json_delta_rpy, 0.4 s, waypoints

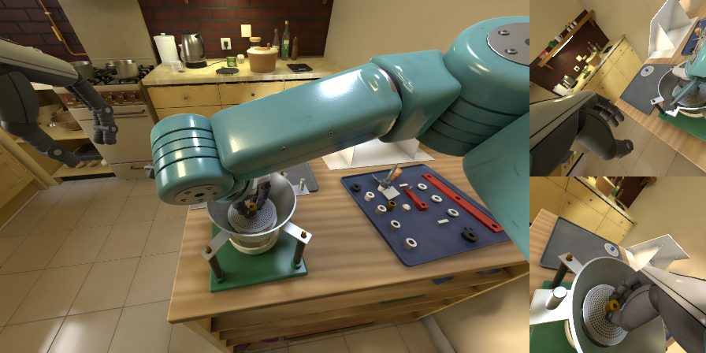R 420 37 993, 1 0 -100, 86 -50 1, 13, tips 15 32 124, 23 61 126, 6 60 125. L 382 244 1163, 0 -1 -100, -99 14 0, 35, tips 15 -22 124, 24 -72 125, 6 -72 125. Base. Camera 180 3 1299, 74 2 -67, 3 -100 0

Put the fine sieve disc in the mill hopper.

{"right": {"position": {"x": -0.4, "y": -1.4, "z": -3.1}, "rotation": {"roll": 0.5, "pitch": -1.5, "yaw": 0.3}, "grip": 0.00, "thumb": {"thumb_x": 1.1, "thumb_y": 14.1, "thumb_z": -4.7}, "index": {"index_x": -1.4, "index_y": -8.7, "index_z": -2.7}, "middle": {"middle_x": -0.4, "middle_y": -5.1, "middle_z": -1.8}}, "left": {"position": {"x": 0.2, "y": 0.0, "z": 0.4}, "thumb": {"thumb_x": 0.1, "thumb_y": 0.2, "thumb_z": 0.0}, "index": {"index_x": 0.0, "index_y": -0.1, "index_z": 0.0}, "middle": {"middle_x": 0.0, "middle_y": -0.3, "middle_z": -0.1}}, "base": {"forward": 0.1, "left": -0.2, "turn_left": 0.0}}
